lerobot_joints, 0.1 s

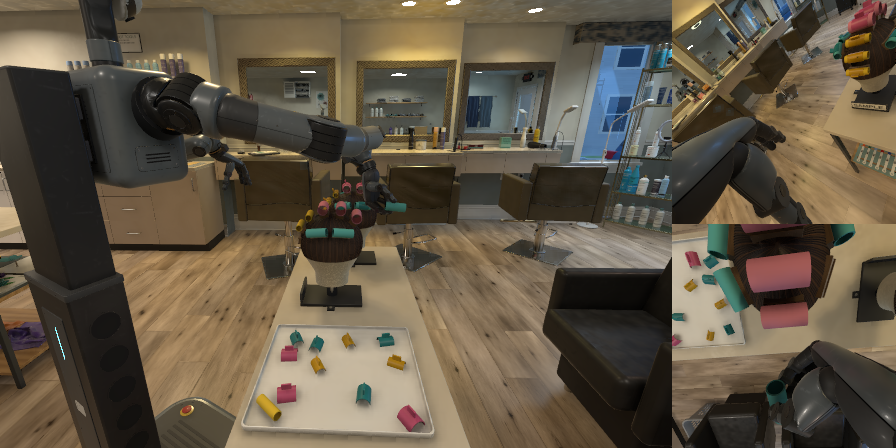R joints 41 65 -37 74 -138 101 115, 524 -511 322, -23 -92 -33, 16 30 -94, 17, tips 18 27 123, 25 62 125, 6 59 124, -14 43 56. L joints 24 47 -42 131 20 -89 62, 506 128 332, 0 0 -100, -100 0 0, 96, tips 17 13 122, 29 -106 123, 6 -107 125, -18 -107 121. Torso joints 776. Base. Camera -381 -857 568, 82 49 -30, 51 -86 -1
{"right_j1.pos": 41.3, "right_j2.pos": 65.3, "right_j3.pos": -37.0, "right_j4.pos": 74.2, "right_j5.pos": -137.7, "right_j6.pos": 100.5, "right_j7.pos": 115.1, "right_grip.pos": 18, "right_thumb_x.pos": 17.7, "right_thumb_y.pos": 26.6, "right_thumb_z.pos": 123.1, "right_index_x.pos": 24.8, "right_index_y.pos": 61.6, "right_index_z.pos": 125.3, "right_middle_x.pos": 5.6, "right_middle_y.pos": 58.9, "right_middle_z.pos": 124.0, "right_ring_x.pos": -13.5, "right_ring_y.pos": 42.5, "right_ring_z.pos": 56.3, "left_j1.pos": 23.9, "left_j2.pos": 47.4, "left_j3.pos": -42.0, "left_j4.pos": 131.3, "left_j5.pos": 19.9, "left_j6.pos": -89.0, "left_j7.pos": 62.2, "left_grip.pos": 100, "left_thumb_x.pos": 16.9, "left_thumb_y.pos": 12.6, "left_thumb_z.pos": 122.0, "left_index_x.pos": 29.1, "left_index_y.pos": -106.0, "left_index_z.pos": 123.5, "left_middle_x.pos": 5.6, "left_middle_y.pos": -106.9, "left_middle_z.pos": 124.6, "left_ring_x.pos": -18.0, "left_ring_y.pos": -107.0, "left_ring_z.pos": 121.0, "t1.pos": 776.0, "forward.pos": 0.0, "left.pos": 0.0, "turn_left.pos": 0.0}

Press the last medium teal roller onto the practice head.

{"right_j1.pos": 46.6, "right_j2.pos": 61.3, "right_j3.pos": -38.7, "right_j4.pos": 71.9, "right_j5.pos": -137.0, "right_j6.pos": 101.6, "right_j7.pos": 125.2, "right_grip.pos": 2, "right_thumb_x.pos": 23.5, "right_thumb_y.pos": 64.7, "right_thumb_z.pos": 106.6, "right_index_x.pos": 22.8, "right_index_y.pos": 37.5, "right_index_z.pos": 114.6, "right_middle_x.pos": 5.6, "right_middle_y.pos": 43.2, "right_middle_z.pos": 115.9, "right_ring_x.pos": -13.3, "right_ring_y.pos": 42.1, "right_ring_z.pos": 57.0, "left_j1.pos": 23.8, "left_j2.pos": 47.4, "left_j3.pos": -42.0, "left_j4.pos": 131.2, "left_j5.pos": 19.9, "left_j6.pos": -88.9, "left_j7.pos": 62.2, "left_grip.pos": 100, "left_thumb_x.pos": 16.8, "left_thumb_y.pos": 12.6, "left_thumb_z.pos": 122.0, "left_index_x.pos": 29.1, "left_index_y.pos": -105.9, "left_index_z.pos": 123.5, "left_middle_x.pos": 5.6, "left_middle_y.pos": -106.9, "left_middle_z.pos": 124.6, "left_ring_x.pos": -18.0, "left_ring_y.pos": -107.0, "left_ring_z.pos": 121.0, "t1.pos": 776.4, "forward.pos": 0.0, "left.pos": 0.0, "turn_left.pos": 0.0}
